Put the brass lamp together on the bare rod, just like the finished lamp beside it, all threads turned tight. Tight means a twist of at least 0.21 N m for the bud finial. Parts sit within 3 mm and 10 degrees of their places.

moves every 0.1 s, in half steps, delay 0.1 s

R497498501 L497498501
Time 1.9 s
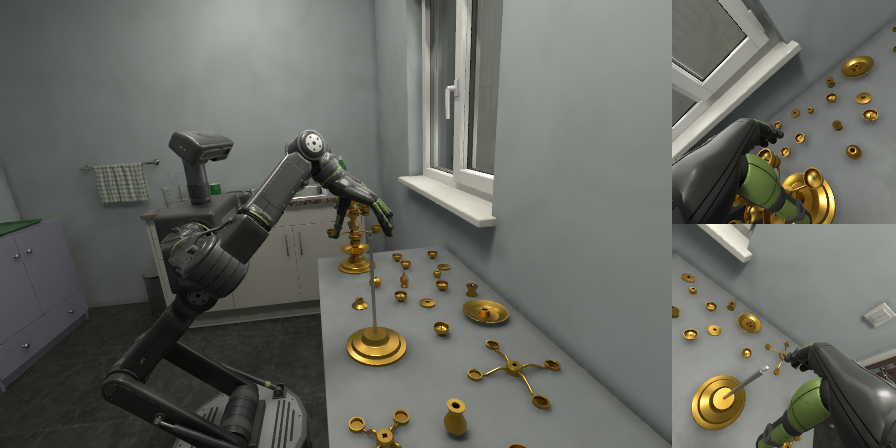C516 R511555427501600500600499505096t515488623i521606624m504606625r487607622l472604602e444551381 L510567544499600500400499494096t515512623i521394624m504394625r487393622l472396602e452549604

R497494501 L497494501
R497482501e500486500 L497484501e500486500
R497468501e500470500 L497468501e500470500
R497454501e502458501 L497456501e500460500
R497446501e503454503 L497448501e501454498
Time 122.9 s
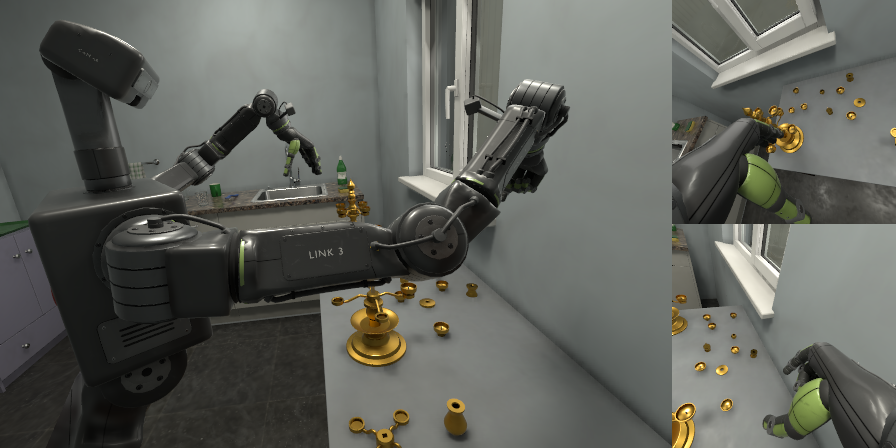C516 R582537414476594525570498572041t515508625i515585625m507543574r490540566l479539560e526534348 L472528503494599492423490437096t515512623i521394624m504394625r487393622l472396602e391517498

hold
R498500499500500500500
hold
R496498499
hold
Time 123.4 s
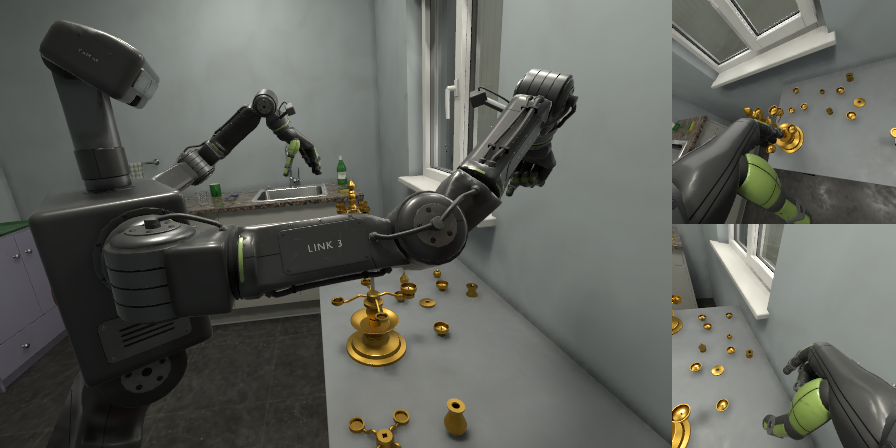C516 R584535412477594525571498571041t515508625i515585625m507543574r490540566l479539560e525532348 L472528503494599492423490437096t515512623i521394624m504394625r487393622l472396602e391517498

B501503499
B503507498
B506513497
B509518497
B512524495
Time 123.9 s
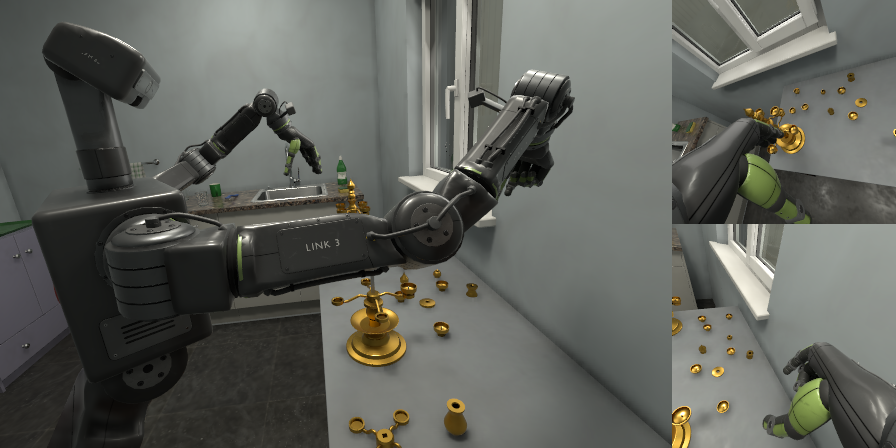C516 R584535414477594526571498570041t515508625i515585625m507543574r490540566l479539560e525532350 L472528505493599492422490438096t515512623i521394624m504394625r487393622l472396602e391517501

B514529494
B516533493
B518537492
B520542491
B522546490
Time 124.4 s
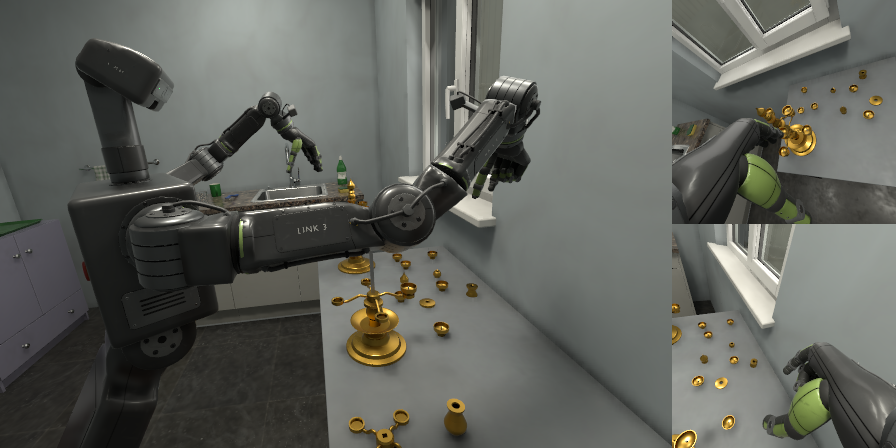C516 R581535429478594526573498568041t515508625i515585625m507543574r490540566l479539560e521531365 L472528523493599492421490440096t515512623i521394624m504394625r487393622l472396602e391518519

B524550490
B526553489
B528556488
B529559487
B530561487
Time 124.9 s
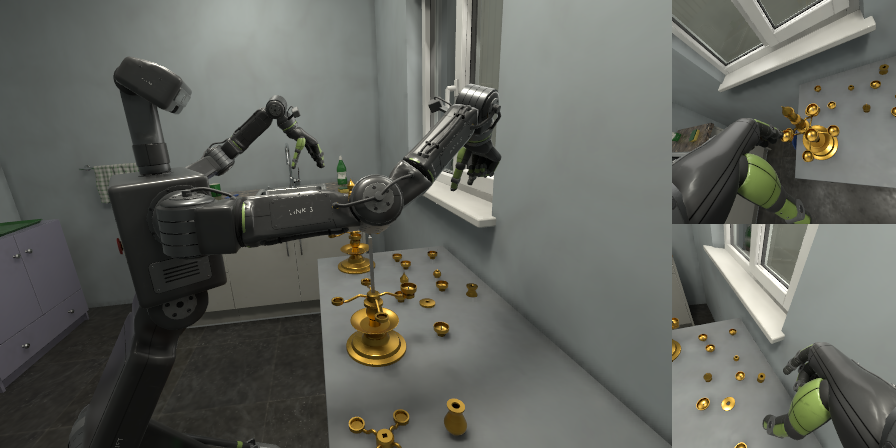C516 R577535456479594527576498565041t515508625i515585625m507543574r490540566l479539560e513531397 L473528555493599492418490444096t515512623i521394624m504394625r487393622l472396602e392517557

B531563487
B531564486
B532566486
B533566486
B533567486
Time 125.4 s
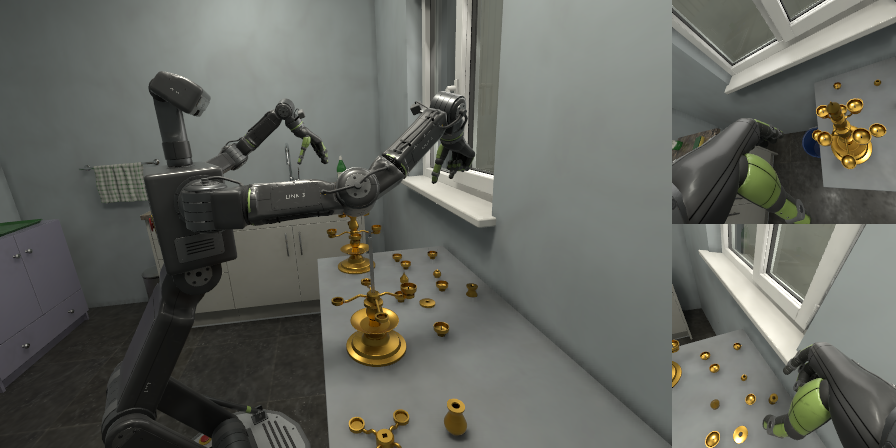C516 R574535482481594528579498561041t515508625i515585625m507543574r490540566l479539560e509532423 L475528586493599493415490448096t515512623i521394624m504394625r487393622l472396602e393517588

B532566485
B532566485
B532564486
B531563487
B530561487
